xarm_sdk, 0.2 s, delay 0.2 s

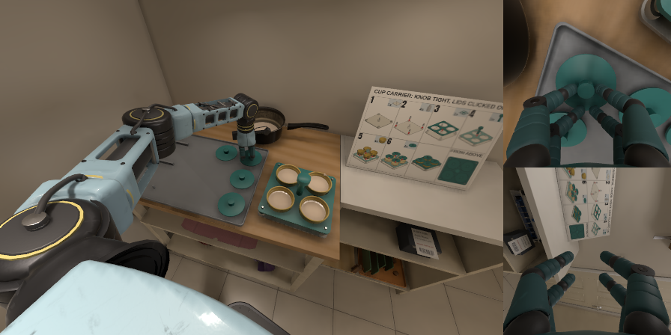R 472 -375 630, 98 8 -20, 20 2 98, 36, tips 19 -26 131, 19 26 131, -19 26 131, -19 -26 131. L 580 349 453, 0 0 -100, -77 -64 0, 22, tips 19 17 132, 19 -21 131, -19 -11 131, -19 11 131. Base. Head 32 49. Camera 120 41 1012, 56 34 -75, 52 -85 0
right.set_servo_cartesian([471.5, -374.8, 629.8, 101.8, 0.0, 94.9])
right.set_gripper_position(272)
right.move_thumb(18.6, -26.1, 131.3)
right.move_index(18.6, 25.8, 131.3)
right.move_middle(-18.6, 25.8, 131.3)
right.move_ring(-18.6, -26.2, 131.0)
left.set_servo_cartesian([580.3, 348.7, 453.2, -179.8, 0.0, -49.9])
left.set_gripper_position(165)
left.move_thumb(18.6, 17.0, 131.6)
left.move_index(18.6, -21.0, 131.1)
left.move_middle(-18.6, -10.6, 131.2)
left.move_ring(-18.6, 10.8, 131.1)
base.move(0.0, 0.0, 0.0)
head.move(31.5, 48.8)

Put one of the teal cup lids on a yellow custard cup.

right.set_servo_cartesian([471.4, -374.8, 629.9, 101.7, 0.0, 94.9])
right.set_gripper_position(270)
right.move_thumb(18.6, -25.8, 131.4)
right.move_index(18.6, 26.1, 131.4)
right.move_middle(-18.6, 26.1, 131.3)
right.move_ring(-18.6, -26.4, 131.0)
left.set_servo_cartesian([580.3, 348.7, 453.3, -179.8, 0.0, -49.9])
left.set_gripper_position(117)
left.move_thumb(18.6, 10.0, 128.6)
left.move_index(18.6, -12.5, 127.5)
left.move_middle(-18.6, 0.1, 126.8)
left.move_ring(-18.6, 0.7, 126.7)
base.move(-0.1, 0.0, 0.0)
